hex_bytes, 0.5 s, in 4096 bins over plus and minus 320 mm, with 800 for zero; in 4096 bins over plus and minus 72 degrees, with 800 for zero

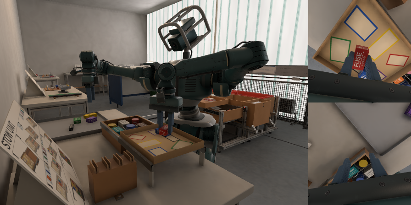R -321 186 951, 0 100 1, -7 -1 100, 46. L 40 243 664, -1 100 0, -88 -1 47, 27. Base. Camera 1169, 0 21 98, 100 1 0

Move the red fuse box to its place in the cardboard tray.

8008008008008008009437EC9A980C7FB806C8FCEB800800800
